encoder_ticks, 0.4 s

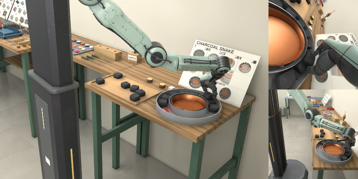R joints 32 40 46 41 -85 -121, 696 -226 61, 34 -7 -94, 19 98 -1, 29, tips 19 23 149, 19 88 150, 8 54 76, -14 52 68. Torso joints 765. Base. Camera -647 -1196 836, 57 70 -43, 78 -63 3
2412,2503,2577,2516,1083,672,29,19,23,149,19,88,150,8,54,76,-14,52,68,765,0,0,2048

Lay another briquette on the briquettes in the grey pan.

2412,2488,2636,2517,1051,705,30,19,22,149,19,89,150,8,53,77,-14,52,69,765,0,0,2048
